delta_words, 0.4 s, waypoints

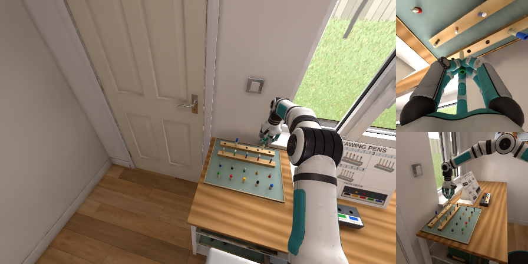R 387 694 673, 2 100 6, 14 -6 99, 8, tips 0 -12 147, 12 -4 146, 8 10 147, -7 10 147, -11 -4 146. Base. Camera 845, 0 68 73, 100 0 0

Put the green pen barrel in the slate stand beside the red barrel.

R right 28 up 25 near 93 tipnear 1 close 8t500506497i493502496m494492495r505493495l507504496 B500500500
